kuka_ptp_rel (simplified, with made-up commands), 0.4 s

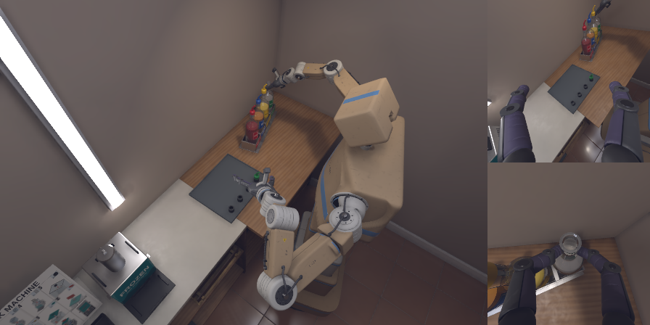R joints 92 63 -125 55 -22 -1 -152, 544 -690 243, 63 -30 -72, -43 -90 1, 20, tips 0 -18 145, 0 19 146. L joints 71 61 -30 141 -71 4 -168, 369 159 487, 48 -70 -53, -87 -43 -23, 126, tips 0 75 146, 0 -74 147. Torso joints 682. Base. Camera 196 754 1397, 20 -57 -80, -94 -34 0

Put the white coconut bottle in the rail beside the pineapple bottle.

R: PTP_REL {A1 -1.26, A2 -1.02, A3 0.07, A4 -2.01, A5 0.73, A6 1.08, A7 0.36}
R: GRIP(28.5)
R: SET_thumb({thumb_x 0.0, thumb_y -30.4, thumb_z 12.4})
R: SET_index({index_x 0.0, index_y 41.8, index_z 21.4})
L: PTP_REL {A1 0.27, A2 -0.48, A3 -0.28, A4 -0.26, A5 -0.30, A6 -0.23, A7 0.01}
